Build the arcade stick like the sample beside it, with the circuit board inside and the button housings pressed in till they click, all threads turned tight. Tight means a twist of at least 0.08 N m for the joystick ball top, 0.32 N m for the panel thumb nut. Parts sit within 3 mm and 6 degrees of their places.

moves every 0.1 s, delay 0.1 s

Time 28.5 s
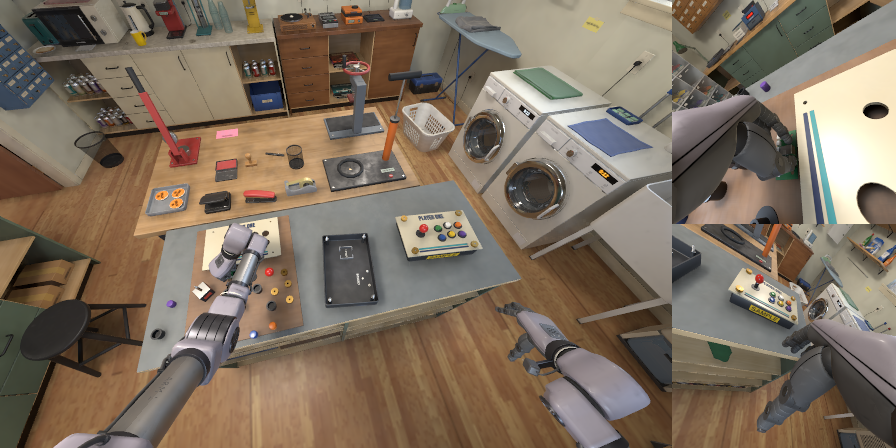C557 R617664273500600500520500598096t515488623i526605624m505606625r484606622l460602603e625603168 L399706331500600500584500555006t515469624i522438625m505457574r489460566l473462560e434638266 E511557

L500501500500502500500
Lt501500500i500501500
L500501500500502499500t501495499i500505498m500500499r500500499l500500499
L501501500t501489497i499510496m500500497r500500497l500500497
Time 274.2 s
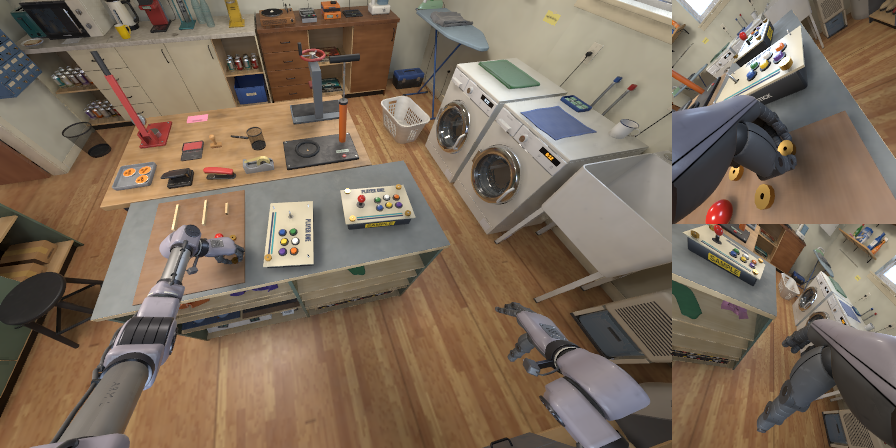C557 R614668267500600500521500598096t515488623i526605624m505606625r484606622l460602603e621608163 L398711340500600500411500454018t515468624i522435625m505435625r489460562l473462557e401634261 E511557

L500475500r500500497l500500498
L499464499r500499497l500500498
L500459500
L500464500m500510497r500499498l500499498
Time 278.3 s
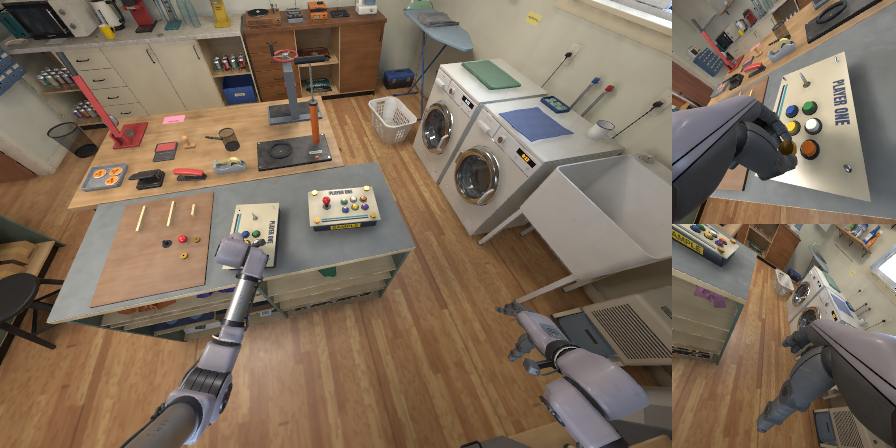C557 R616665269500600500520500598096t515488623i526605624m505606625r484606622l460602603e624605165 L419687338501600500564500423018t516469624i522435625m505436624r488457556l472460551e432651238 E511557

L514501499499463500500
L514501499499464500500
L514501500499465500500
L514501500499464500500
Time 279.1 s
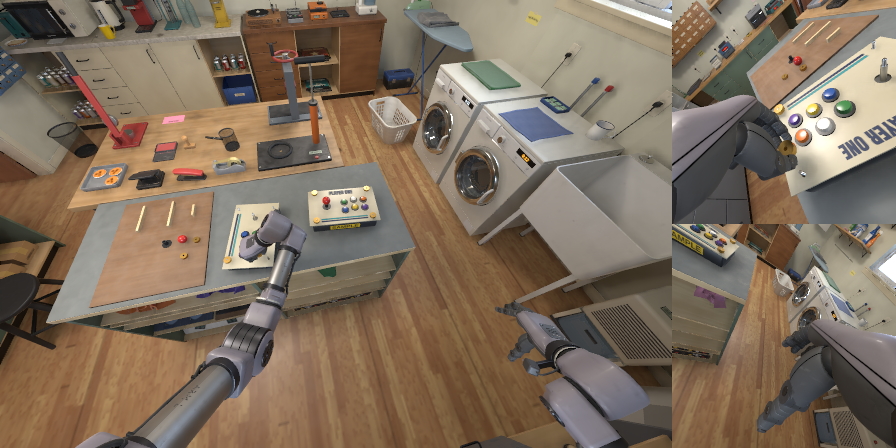C557 R616666271500600500520500598096t515488623i526605624m505606625r484606622l460602603e624606166 L432688339500600500597500524018t516469624i522435625m505436624r488457556l472460551e454639266 E511557

L512504500500468500500
L510507499500472500500
L505505499500483499500
hold
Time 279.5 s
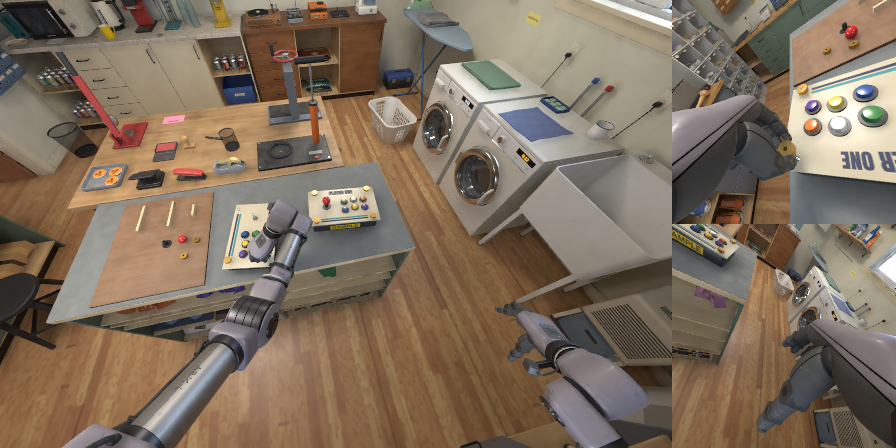C557 R616666271500600500520500598096t515488623i526605624m505606625r484606622l460602603e624606166 L436690339499600500580501560018t515469624i522436625m505436624r488457556l472460551e456632274 E511557

hold
hold
hold
L500503500
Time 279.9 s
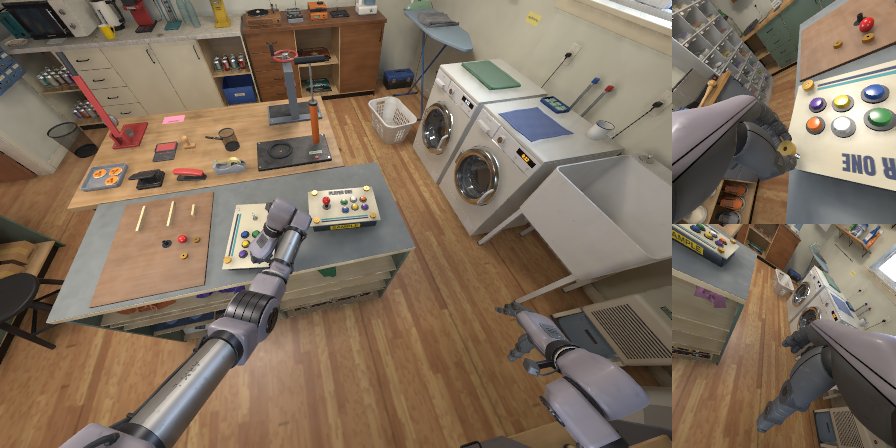C557 R616666271500600500520500598096t515488623i526605624m505606625r484606622l460602603e624606166 L437690339500600500577500564018t515469624i522436625m505436624r488457556l472460551e456630275 E511557

L500505501
L500506501
L500505501
L500504500
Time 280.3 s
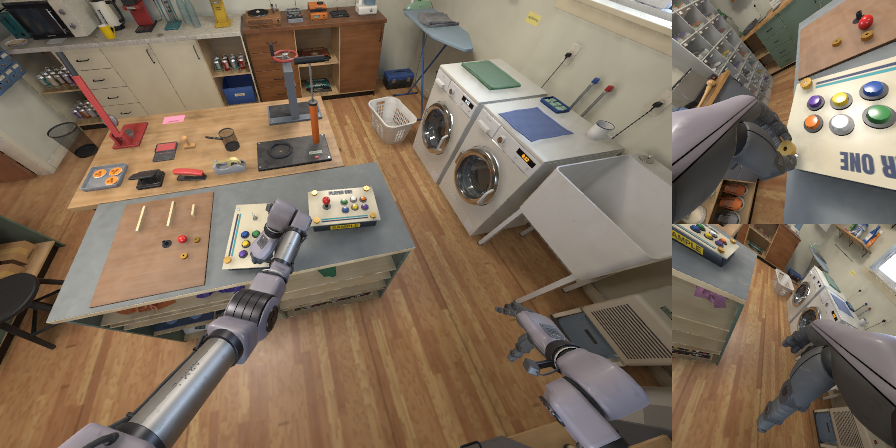C557 R616666271500600500520500598096t515488623i526605624m505606625r484606622l460602603e624606166 L437692340500600500577500564018t515469624i522436625m505436624r488457556l472460551e456630276 E511557

L500503500
L500503500
L500503500
L500503500
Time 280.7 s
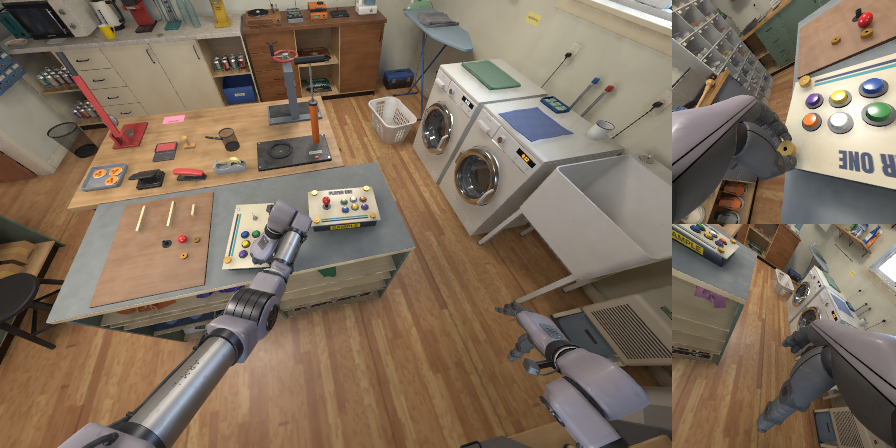C557 R616665269500600500520500598096t515488623i526605624m505606625r484606622l460602603e624605165 L437693338500600500577500564018t515469624i522436625m505436624r488457556l472460551e456628274 E511557

L500503500
L500504500
L500505500
L500504500
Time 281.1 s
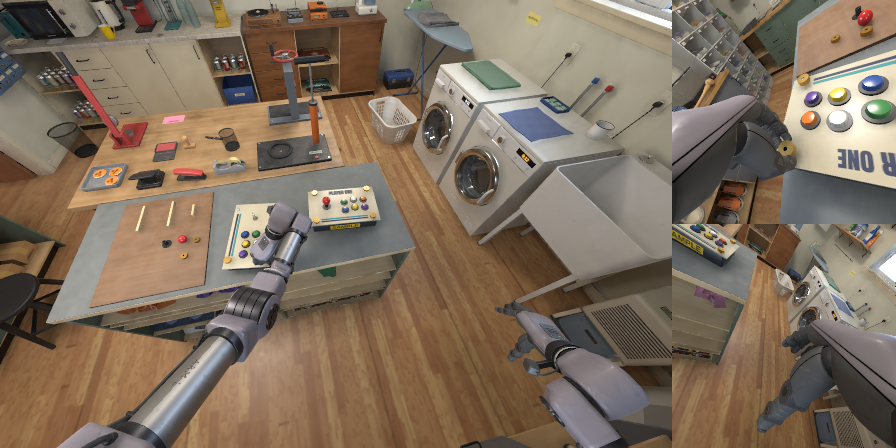C557 R616665269500600500520500598096t515488623i526605624m505606625r484606622l460602603e624605165 L437695338500600500577500564018t515469624i522436625m505436624r488457556l472460551e456628275 E511557

hold
hold
L500501499500508500500t503478493i499511497m500511496
L500501498500518500500t503475490i499513496m500512495
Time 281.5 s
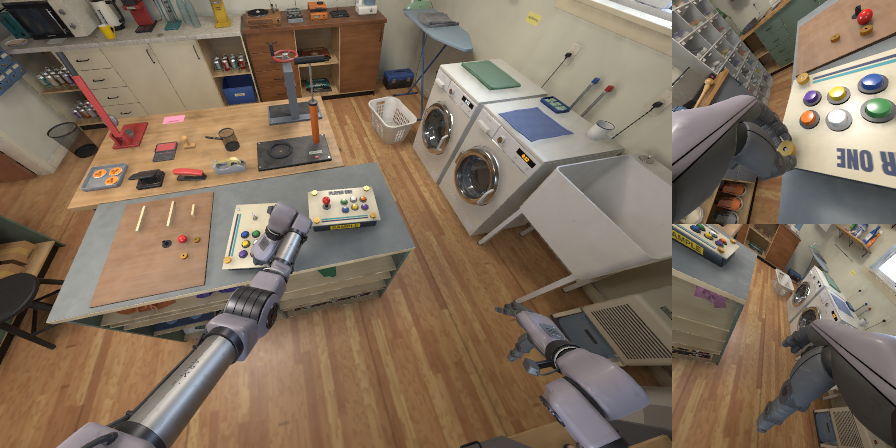C557 R616666271500600500520500598096t515488623i526605624m505606625r484606622l460602603e624606166 L437696340500600500578500563018t515469624i522436625m505436624r488457556l472460551e456628277 E511557

L501502498500534500500t503474490m500513495
L500502499500548500500
L500501499500555501500
L500501499500556501500
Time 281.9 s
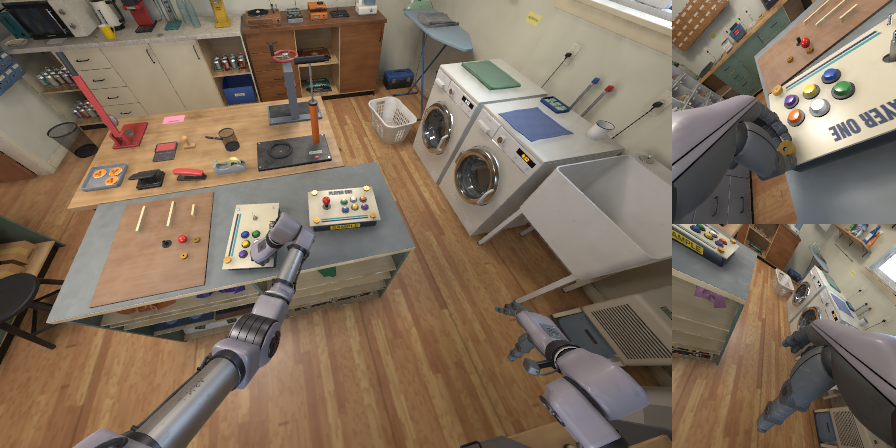C557 R616666271500600500520500598096t515488623i526605624m505606625r484606622l460602603e624606166 L437696340501600500599499515018t516469624i522436625m505436624r488457556l472460551e457639265 E511557

L500501499500557501500
L500501499501556500500
L500501499501557500500
L500501499501557500500
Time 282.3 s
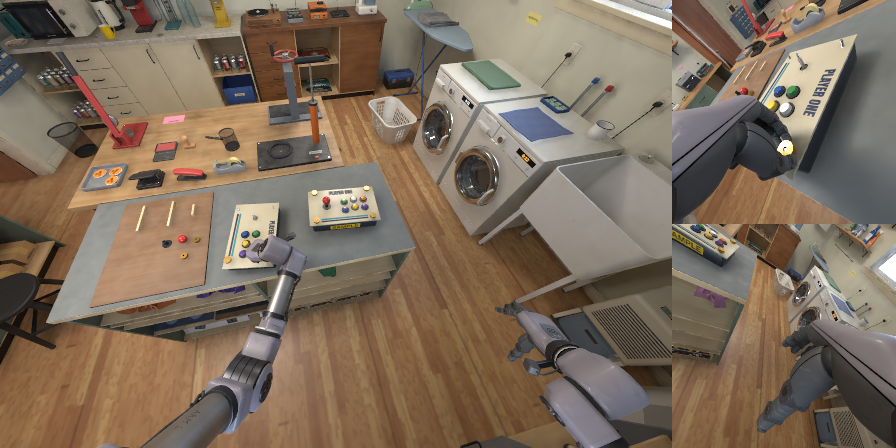C557 R616665269500600500520500598096t515488623i526605624m505606625r484606622l460602603e624605165 L437695337500600499579500439018t516469624i522436625m505436624r488457556l472460551e452650243 E511557

L500501500500557500500
L500501500500556500500
L500501500501557500500
L500501500501557499500
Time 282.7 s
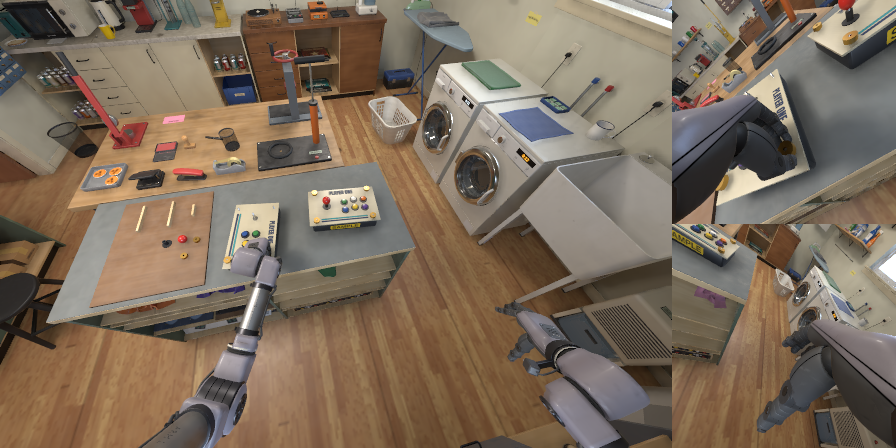C557 R616665269500600500520500598096t515488623i526605624m505606625r484606622l460602603e624605165 L437695337499600499510499400017t516469624i522437625m505436624r488457556l472460551e439653233 E511557

L500500500500556499500
L500501501499556499500
L501501501499556499500
L501500500500556499500
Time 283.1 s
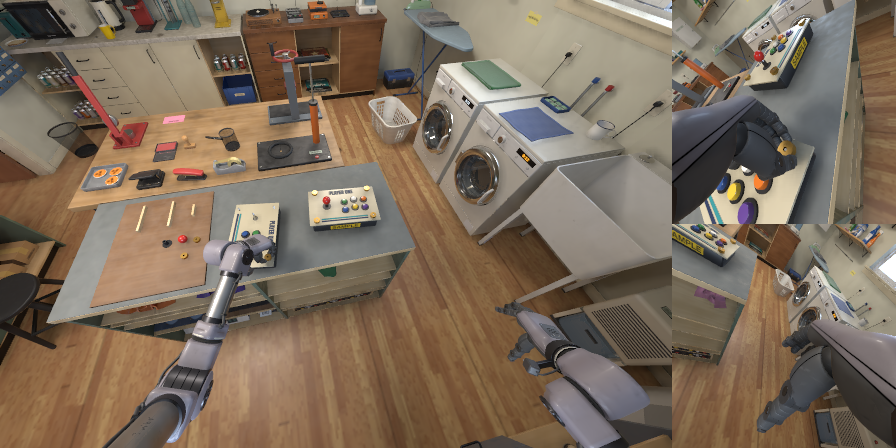C557 R616665269500600500520500598096t515488623i526605624m505606625r484606622l460602603e624605165 L437695337498600499434499425018t516469624i522437625m505437624r488457556l472460551e420649239 E511557

L501501500500556499500
L501501501499556499500
L501501501499556499500
L501501500499556499500
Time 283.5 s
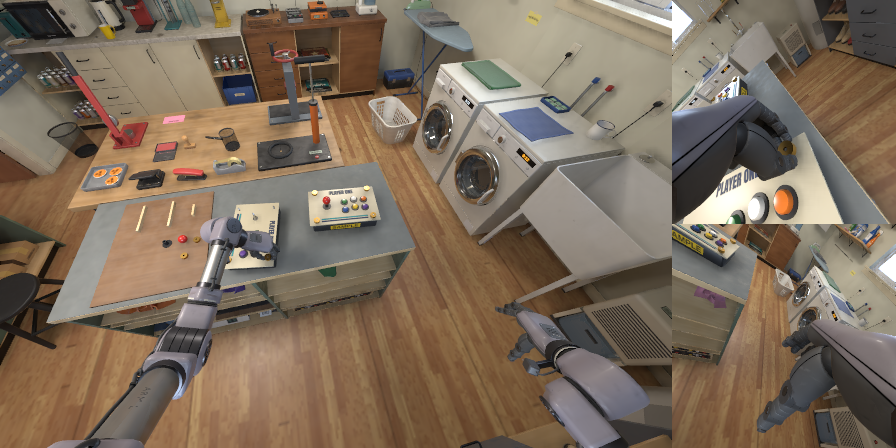C557 R616665269500600500520500598096t515488623i526605624m505606625r484606622l460602603e624605165 L436695337499600500400499505017t516469624i522437625m505437624r488457556l472460551e421637263 E511557

L501501500499547499500
L502501500499537500500
L502501500500533500500
L502500499500525500500
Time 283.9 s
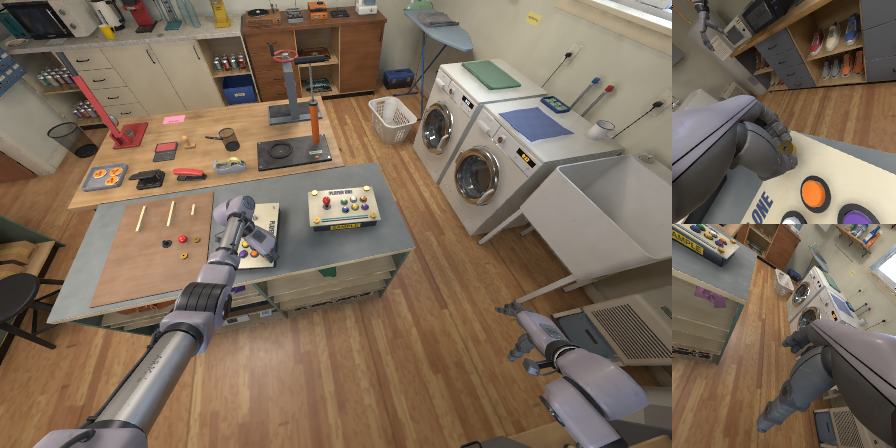C557 R616665269500600500520500598096t515488623i526605624m505606625r484606622l460602603e624605165 L436695338500600500416500555017t516469624i522436625m505437624r488457556l472460551e430626278 E511557

L502500499500514500500
Lt500473490
hold
hold
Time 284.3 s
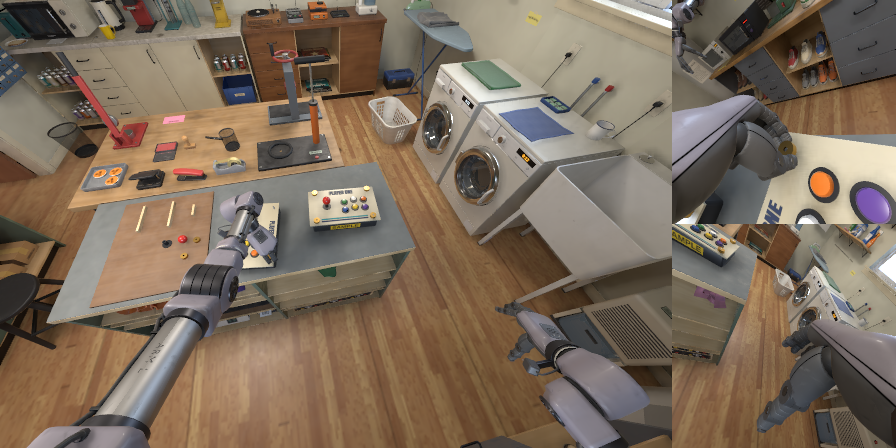C558 R611665270500600500518500598096t515488623i526605624m505606625r484606622l460602603e620605166 L430695336500600501427500568018t516469624i522437625m505437624r488457556l472460551e430617283 E511557

L502501500499499500500t501486496i500506498m500506498
L502501500499498500500t501500500i500499500m500501500
L502501500500497500500t501500500m500499500
L502500499500495500500t501500500
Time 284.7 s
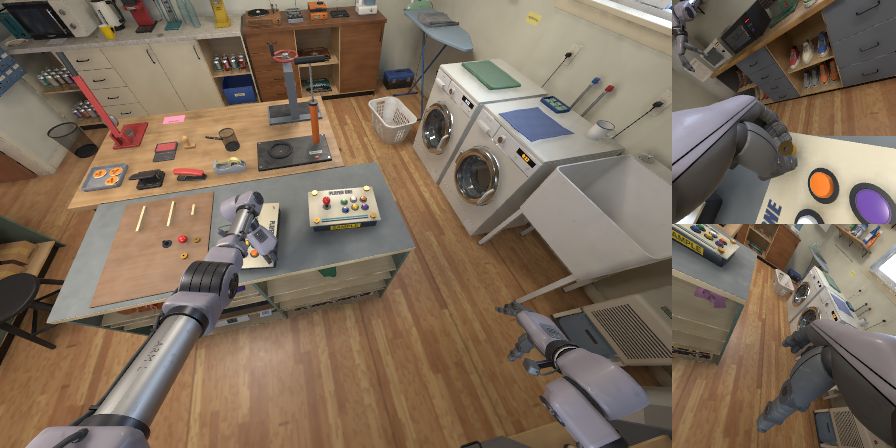C557 R616665269500600500520500598096t515488623i526605624m505606625r484606622l460602603e624605165 L436695338500600500426500567020t516471625i522435625m505436625r488457556l472460551e436616286 E511557

L501500500500482500500t500500499i500499500m500499500
L501501500500468500500m500499500
L500501499500460500500t500503499i500496500m500495500
L500500499501452499500t500505500i500495500m500496500r500502504l500501504
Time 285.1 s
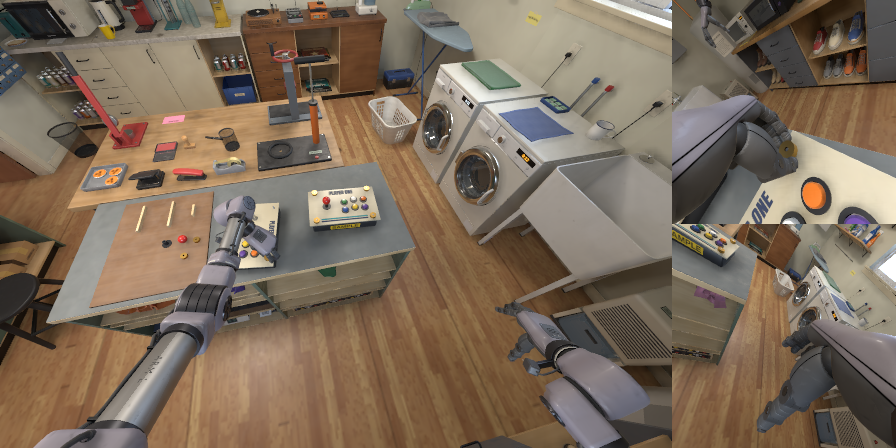C557 R616666271500600500520500598096t515488623i526605624m505606625r484606622l460602603e624606166 L437696340499600500409499542023t516473624i522434625m505435625r488457556l472460551e430628279 E511557

L500500499501447499500t500505500i500496500r500501505l501502506
L500500498501446499500t499503500i500499500r500501505l501502507
L501499500501445499500t499500500m500499500r500501505
L501500500501446499500r500501505l500500503
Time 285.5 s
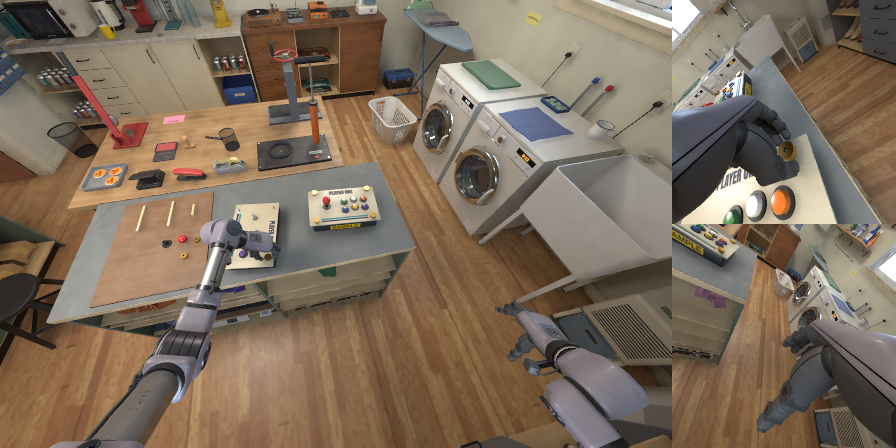C557 R616665269500600500520500598096t515488623i526605624m505606625r484606622l460602603e624605165 L437695337499600499405498468032t515477624i523430625m505431625r488458561l473463557e418641255 E511557

L500500500501446499500m500499501r500502504
L500500500501445499500
L500500501501445500500
L501500501501446501500
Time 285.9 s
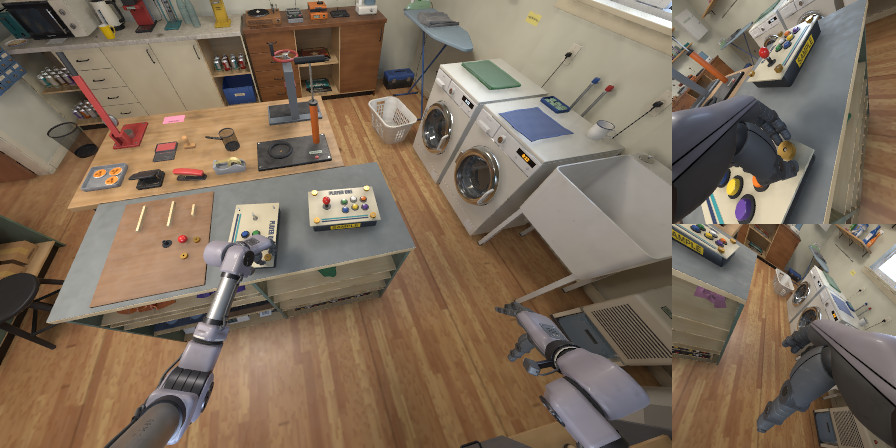C557 R616665269500600500520500598096t515488623i526605624m505606625r484606622l460602603e624605165 L437695337500600499455499411032t515477624i523430625m505430626r489460566l473462559e421650238 E511557

L501500501501445501500
L501500500501446501500
L500499501501445501500
L501500501500447501500
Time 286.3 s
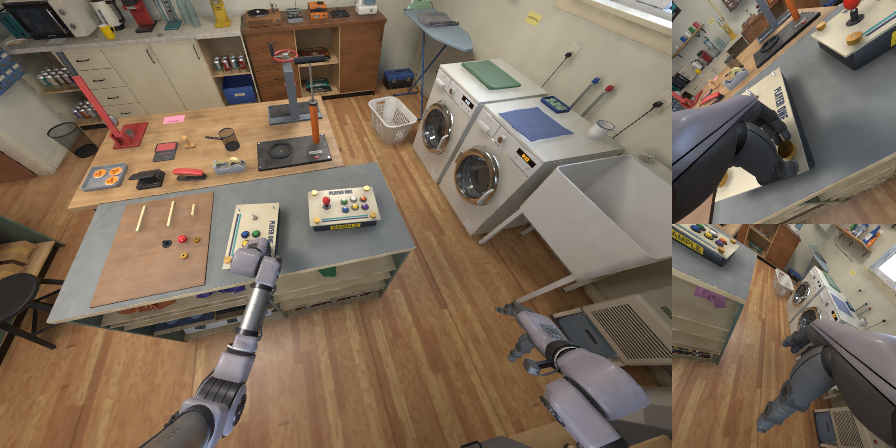C557 R616665269500600500520500598096t515488623i526605624m505606625r484606622l460602603e624605165 L437695337501600500532499405032t515477624i523430625m505430626r489460566l473462559e439653233 E511557

L500500501500445501500
L500500501500445501500
L500499501500446501500
L501499501499446501500
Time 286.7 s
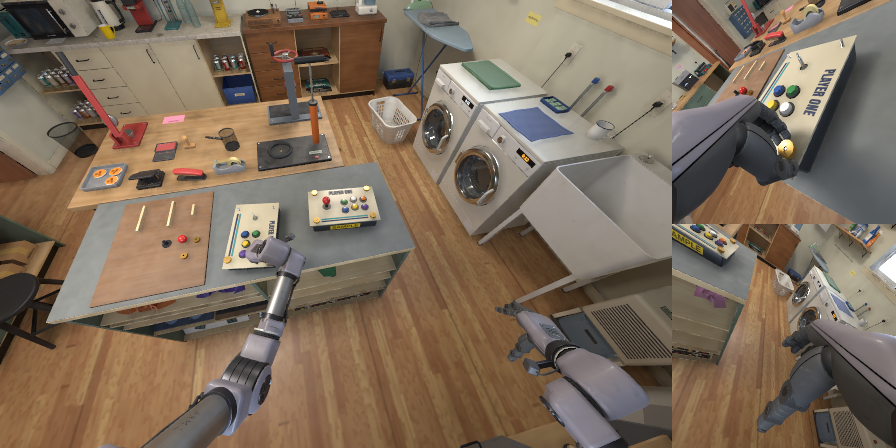C557 R616666271500600500520500598096t515488623i526605624m505606625r484606622l460602603e624606166 L437696339501600501589499455032t515477624i523430625m505430626r489460566l473462559e452651244 E511557

L501499501499445501500
L500499501499445501500
L499499500499446501500
L499499501499446500500
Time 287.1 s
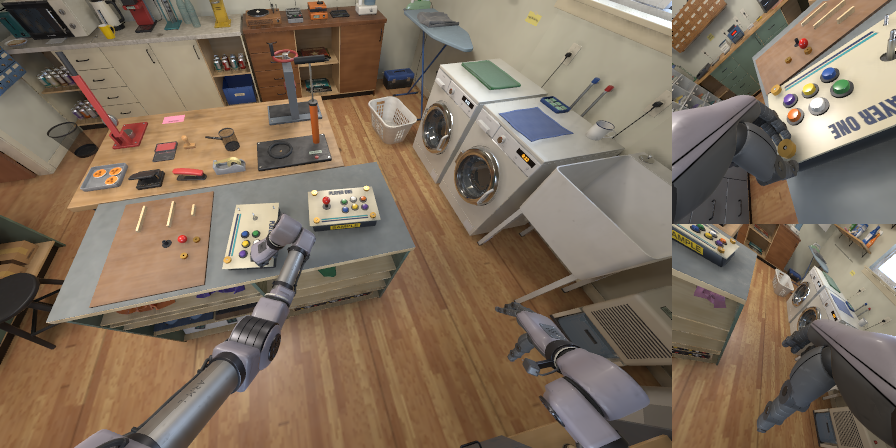C557 R616666271500600500520500598096t515488623i526605624m505606625r484606622l460602603e624606166 L437696339500600501595499532032t515477624i523430625m505430626r489460566l473462559e457640263 E511557

L500500500499454500500
L500499499499474500500
L500499499499491500500
hold
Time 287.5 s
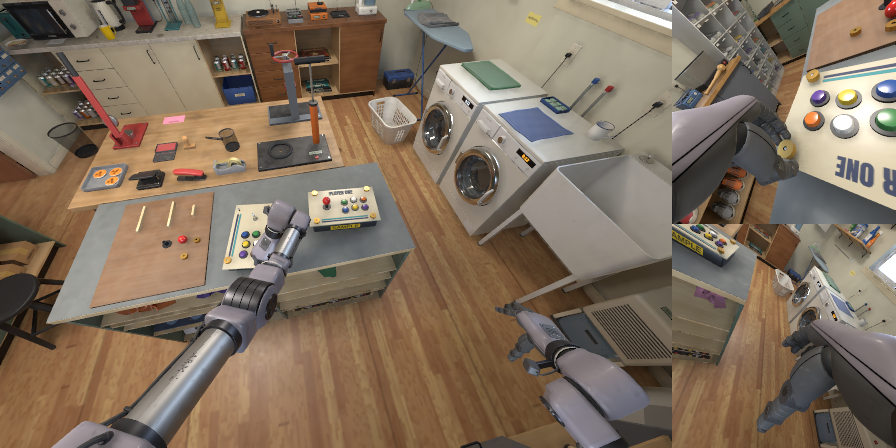C558 R611665270500600500518500598096t515488623i526605624m505606625r484606622l460602603e620605166 L431695336499600501565500576032t515477624i523430625m505430626r489460566l473462559e450623278 E511557

hold
L500500500
hold
hold
L500500499
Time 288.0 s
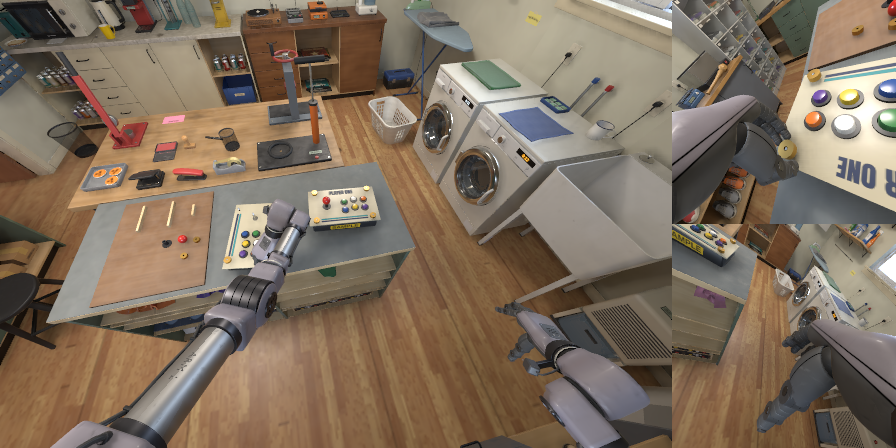C557 R616665269500600500520500598096t515488623i526605624m505606625r484606622l460602603e624605165 L437695337500600500566500575031t515477624i523430625m505430626r489460566l473462559e456622280 E511557

hold
hold
hold
L500500501500502500500m500502500
L500500501500503500500t500496501i500503501m500505500
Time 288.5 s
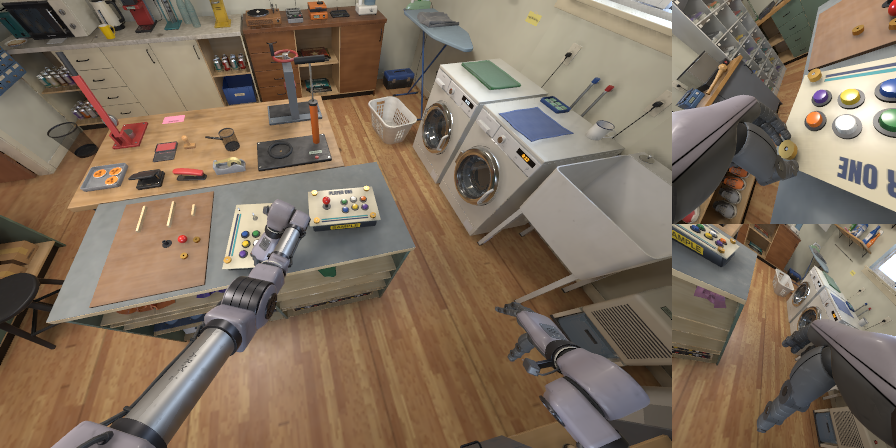C557 R616666271500600500520500598096t515488623i526605624m505606625r484606622l460602603e624606166 L437696339500600500566500575031t515477624i523430625m505430626r489460566l473462559e456624281 E511557

L500500500500504499500t500496500m500506499
L500500500500507499500t500495500i500504500m500506500
L500501500500524500500t500495500i499506500m500505500
L500500500500543501500t500498500i499506500m500499500
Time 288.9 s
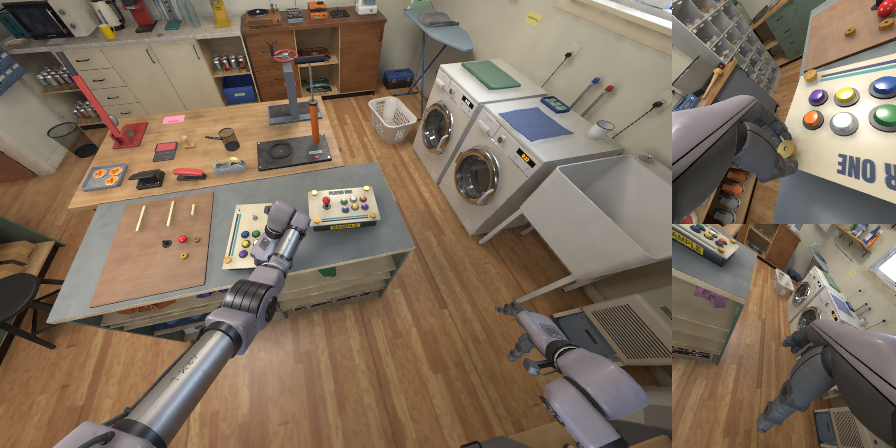C557 R616666271500600500520500598096t515488623i526605624m505606625r484606622l460602603e624606166 L437696340500600500573500568023t515473624i522434626m505436626r489460566l473462559e456629277 E511557

L501501498500553500500t500501500i499506500m500500499
L500500500500553500500t501490497i500505498m500506498
L501500500501555500500t502479493i499510496m500511496r500500497l500500498
L501500500501555501500t503471489i499514494m500515494
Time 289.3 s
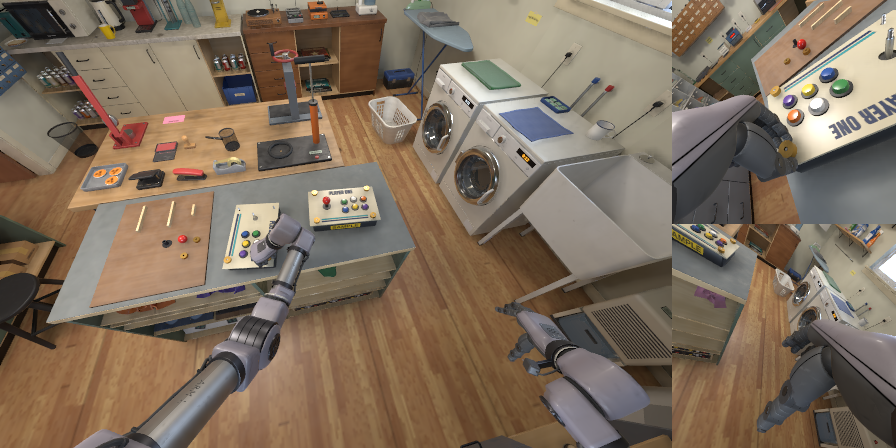C557 R616665269500600500520500598096t515488623i526605624m505606625r484606622l460602603e624605165 L437695337501600499599499511021t515472624i522436626m505437625r489460566l473462559e456641259 E511557

L500500500501554501500i499515494m500513494r500500497l500500497
L500500501501553500500i499516494r500500497
L501499501501555500500t503474490l500500498
L501499500500554500500r500500497l500500498
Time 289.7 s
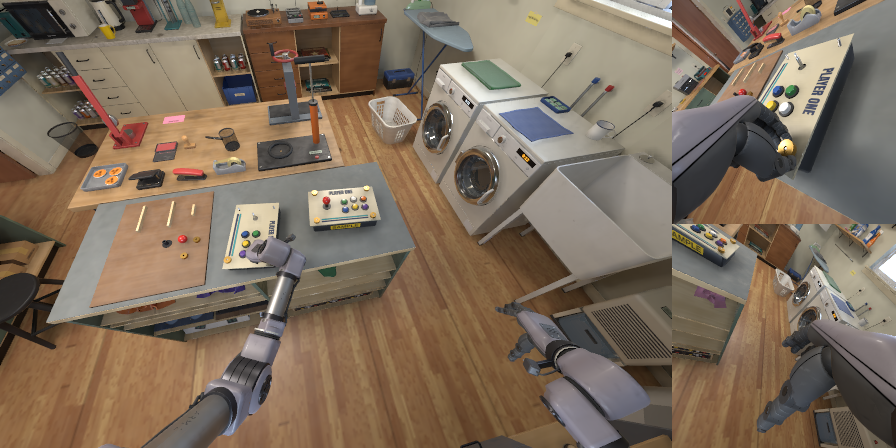C557 R616665269500600500520500598096t515488623i526605624m505606625r484606622l460602603e624605165 L437695337500600499578500437017t515469624i522436625m505439625r489460562l473462556e451651240 E511557

L501499500500554500500
L501499500500553499500r500499497l500499498
L501499500500554499500
L501499500500554499500t504474490r500499498l500499498
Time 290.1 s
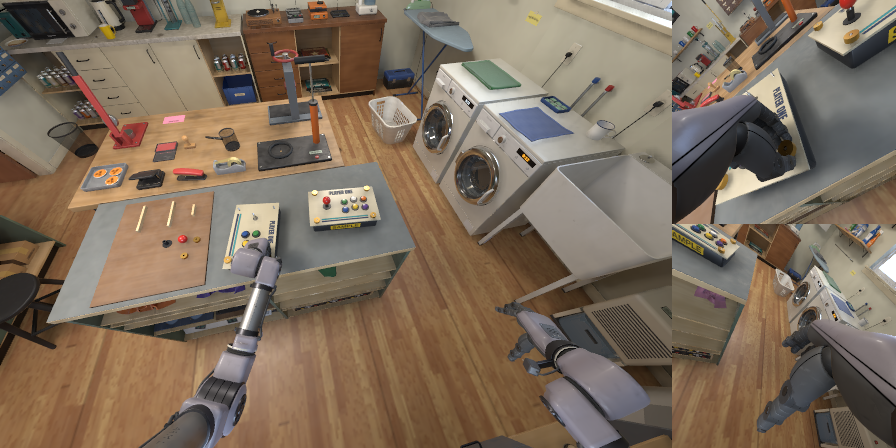C557 R616665269500600500520500598096t515488623i526605624m505606625r484606622l460602603e624605165 L436695337499600499511499401017t514469624i522436625m505439625r489460559l473462554e436653233 E511557

L501499500500553499500
L502499500500554499500r500499499l500499498
L502499500500554499500
L501499500500554499500
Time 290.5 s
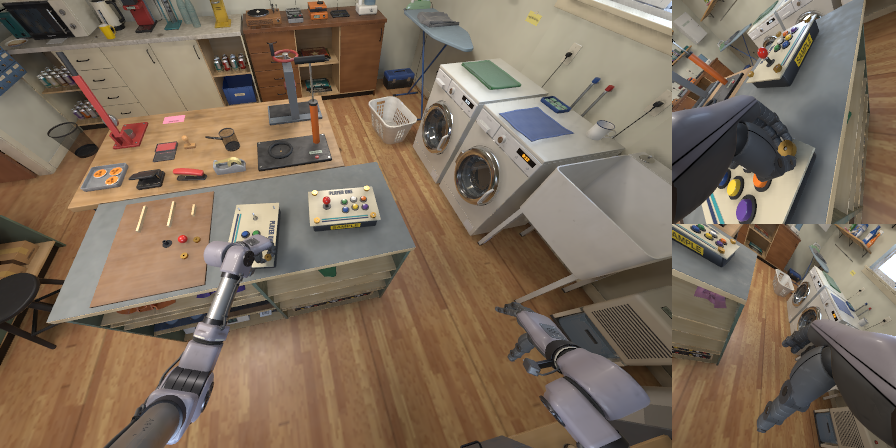C557 R616665269500600500520500598096t515488623i526605624m505606625r484606622l460602603e624605165 L436695337499600500438499421017t514469624i522436625m505439625r488459557l473461552e419649239 E511557

L501499500499554499500t505474490i499515495r500499499l500499499
L501499500499555499500
L501500499500555500500
L501500499500552500500
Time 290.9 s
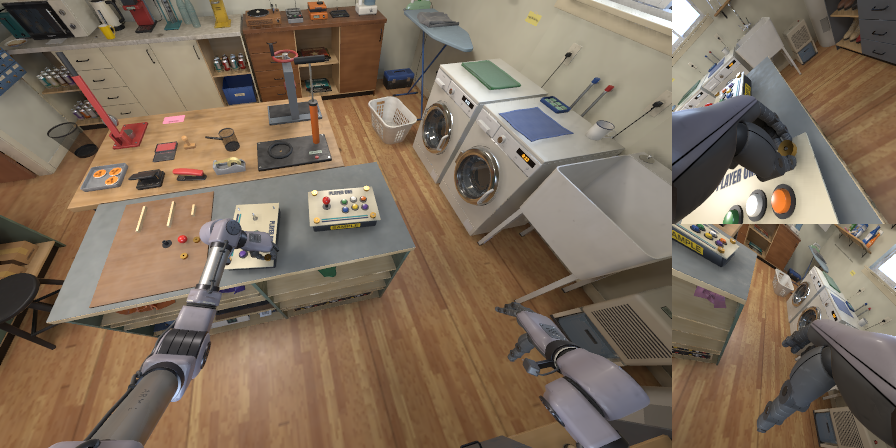C557 R616666271500600500520500598096t515488623i526605624m505606625r484606622l460602603e624606166 L436697340500600500400500499017t515469624i522436625m505439625r488458556l472460551e421637266 E511557

L501500499499544500500
L501500499499536500500
L501500499500530501500
L501499498500524501500
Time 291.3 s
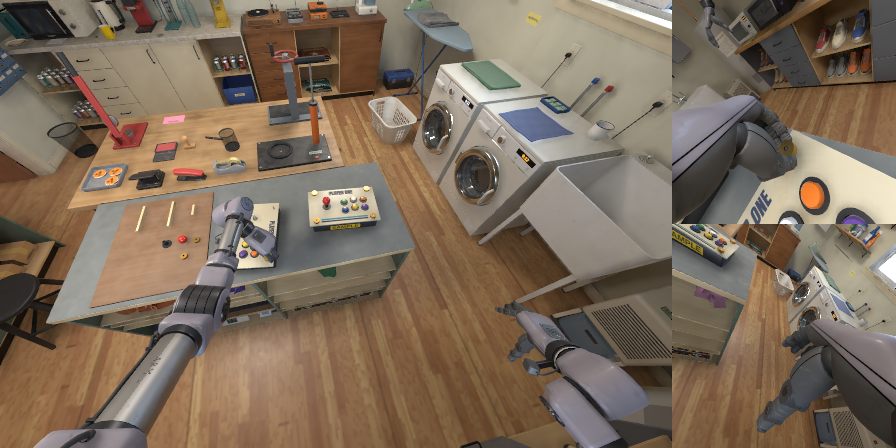C558 R613666269500600500519500598096t515488623i526605624m505606625r484606622l460602603e621606164 L433696336501600500414501551017t516470624i522436625m505440624r488458556l472460551e427626277 E511557

L500499498499514501500
L500500499
hold
hold
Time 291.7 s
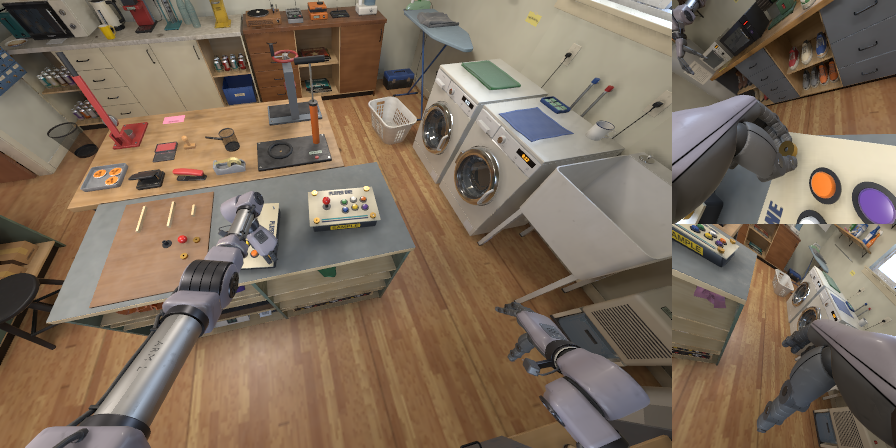C558 R613666269500600500519500598096t515488623i526605624m505606625r484606622l460602603e621606164 L433696336501600500427501569017t515471624i522437625m505440624r488458556l472460551e432615285 E511557

hold
L500500499500500500500
hold
hold
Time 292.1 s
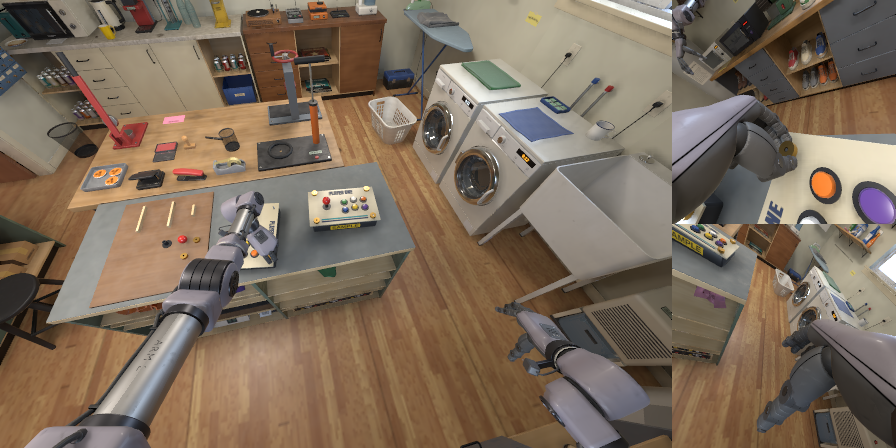C557 R616666271500600500520500598096t515488623i526605624m505606625r484606622l460602603e624606166 L437696339501600500428501570017t515471624i522437625m505440624r488457556l472460551e436616289 E511557

hold
L499500500500498501500t502481494i499509497m500507497
L499500499500497501500t500495499i500502499m500502499
L499499499500496501500t500501500i500499500m500499500
L499499499500494501500
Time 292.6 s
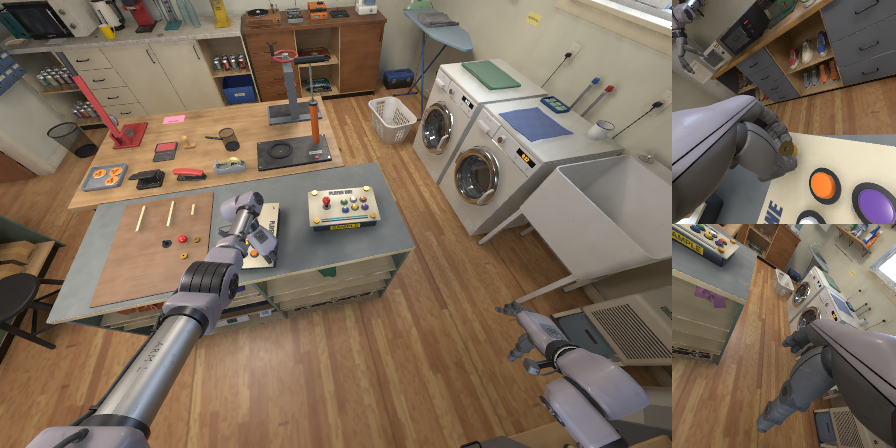C557 R616666271500600500520500598096t515488623i526605624m505606625r484606622l460602603e624606166 L437696339501600500427500568018t515472624i522437625m505440625r488457556l472460551e435618287 E511557

L498500500500481501500t501500499i500499500
L498501500500468501500i500499500m500499500
L498501499500459500500t501503500i500496500m500496500
L499501500500451500500t500504500i501494500m500492500r500501504l500501503
